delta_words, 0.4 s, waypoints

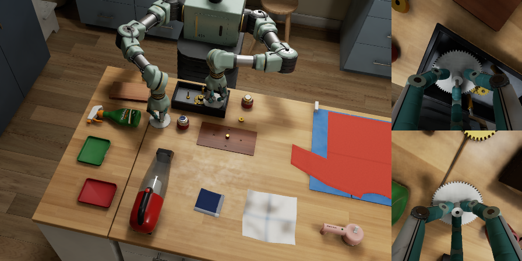R -112 1417 1115, 0 100 0, 98 0 -21, 13, tips 0 -14 146, 13 8 146, -12 7 146. L 131 1381 1208, 0 100 0, -67 0 -74, 29, tips 0 23 147, 19 -11 147, -20 -11 147. Base. Camera 1439, 3 80 59, 100 -3 0

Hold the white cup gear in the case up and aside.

R away 1 tipaway 0 close 13t500510495i485490491m514494493 L right 1 down 2 tipaway 0 close 6t500496500i496502500m504502500 B500500500
